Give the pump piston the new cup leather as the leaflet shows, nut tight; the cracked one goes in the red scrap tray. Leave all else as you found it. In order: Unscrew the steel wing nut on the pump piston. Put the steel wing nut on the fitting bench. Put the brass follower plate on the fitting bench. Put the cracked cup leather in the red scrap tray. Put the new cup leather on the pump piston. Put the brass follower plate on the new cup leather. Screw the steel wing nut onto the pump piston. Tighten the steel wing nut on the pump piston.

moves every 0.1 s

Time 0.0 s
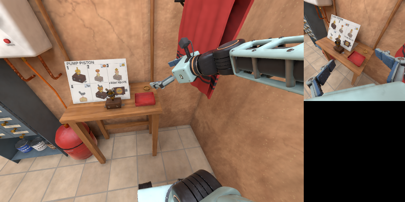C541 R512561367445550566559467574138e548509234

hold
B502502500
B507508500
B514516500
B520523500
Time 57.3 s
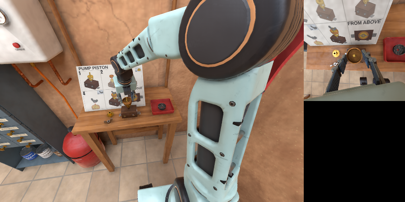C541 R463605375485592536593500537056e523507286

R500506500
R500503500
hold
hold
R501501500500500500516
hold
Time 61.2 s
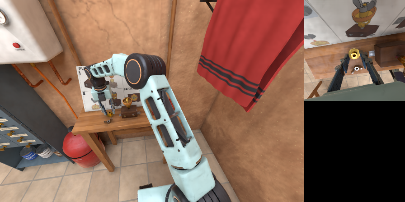C541 R431631375500600500597500524040e496536321

hold
R500500500500499500472
R500500500500498500500
hold
hold
hold
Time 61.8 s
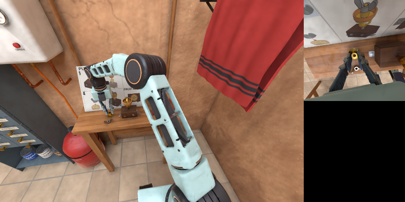C541 R431631375500600500597500526021e496536321

hold
hold
R500491500
R500481500
R503469500
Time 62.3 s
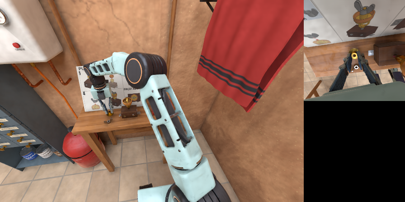C541 R431627375500600500597500526021e496535321

R507461501
R513456502
R519456502
R526459502
R532461502
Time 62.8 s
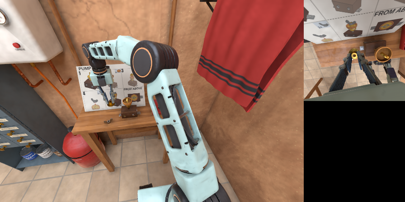C541 R439605376500600501597500526021e503527315

R536466502499501500500
R538470502
R538478502
R535484502
R526495502500501499500
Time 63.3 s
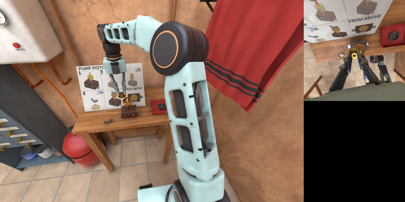C541 R457592377499600500597501525021e515519309

R516504501
R507508500
R502507500
hold
hold
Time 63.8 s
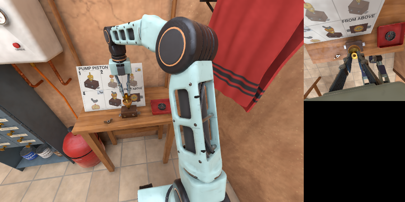C541 R463594377500600500597500524021e517518307

R500500500
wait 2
R500503500
R500507500
R500507500
R500505500
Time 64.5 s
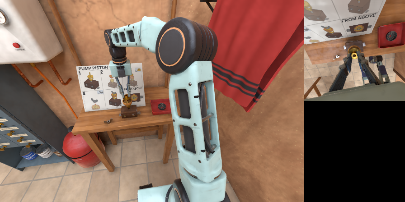C541 R463596377500600500597500524021e517518308

hold
hold
hold
R500507500
R500514499
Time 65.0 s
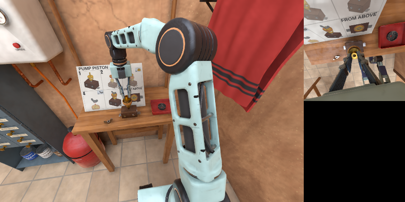C541 R463599377500600500597500524021e517518308

R500516500
R500512500
R500509500
R501505500
R501502500
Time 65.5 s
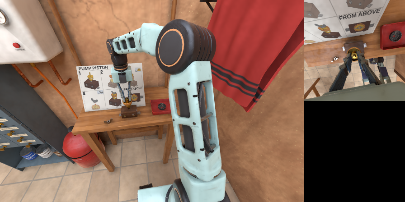C541 R463604377500600500597500524021e517519309

R500500500
hold
hold
R500500500500500500517
hold
hold
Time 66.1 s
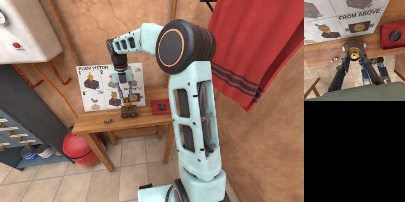C541 R463604377500600500597500524035e517519309

hold
hold
hold
R500490500
R498480499500499500500
R487478493500496500500
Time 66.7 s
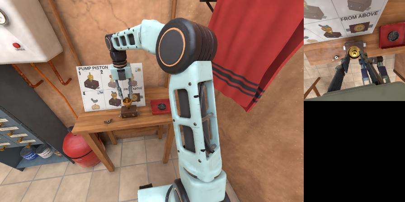C541 R462598376500600500597500525038e517518308

R474484485500493500532
R463495479500491500500
R458507475500490500500
R457520475499490500500
R460529476500491500500
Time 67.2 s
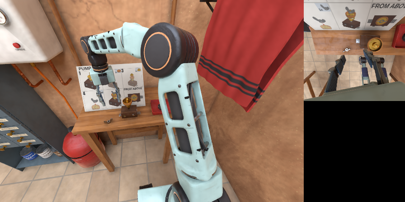C541 R442601364500600500591500542070e509520308

R468537482500492500500
R477541486500494500500
R487539492500496501500e489508505
R494532496500498501500
R498520499
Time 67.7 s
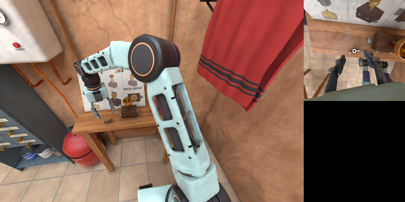C541 R433620359500600500587500549070e502525312

R500513500
R500506500
hold
hold
hold
R501508500
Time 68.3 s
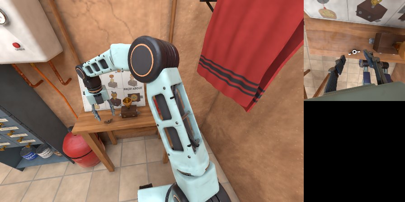C541 R433623359500600500587500549070e502525312

R501516500
R500520500
R499518500
R500514500
R500509500
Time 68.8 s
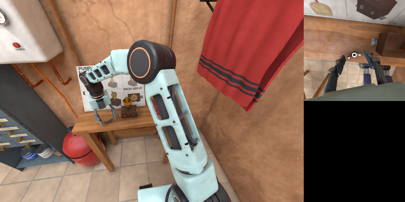C541 R433631359500600500587500549070e500528315

R500504500
hold
hold
R500500500500499500474
R500500500500498500500
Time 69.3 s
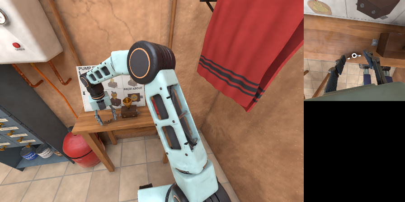C541 R433633359500600500587500550065e500528315

hold
hold
hold
hold
hold
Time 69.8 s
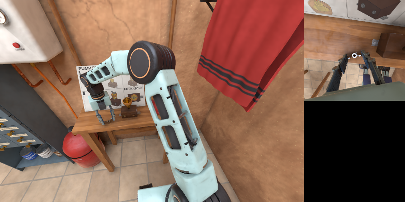C541 R433633359500600500586500551052e500528315

R500491500
R500481500
R503469502
R507461504500499500500
R513457508500498500500
